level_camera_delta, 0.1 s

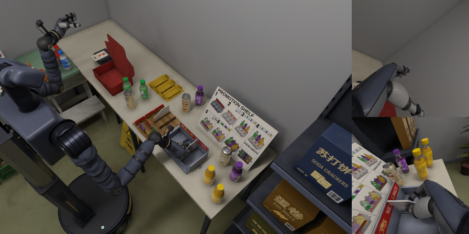R 69 1182 683, 62 60 51, 53 15 -83, 0, tips 15 41 124, 17 54 125, 6 45 63, -10 43 55, -22 42 50. L -555 729 1227, 88 -5 47, 47 1 -88, 96, tips 15 12 123, 21 -106 124, 4 -106 125, -13 -107 122, -28 -104 102. Base. Camera 1272, -1 80 60, 100 1 0

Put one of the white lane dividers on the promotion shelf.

R500504500500500500500t500511496i501489495m500499500r500500500l501500500 L500500500 B500500500
